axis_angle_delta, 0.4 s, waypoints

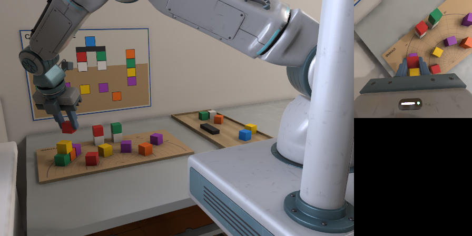R 588 386 110, 36 -25 -90, -58 -82 -1, 29. Base. Camera -318 469 382, 87 -41 -29, -43 -90 -1

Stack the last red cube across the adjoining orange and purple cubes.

position: -0.1 0.3 -0.4; rotation: 0.86 -0.29 -0.41 0.3; gripper: 0.0
base: 0.0 0.0 0.0
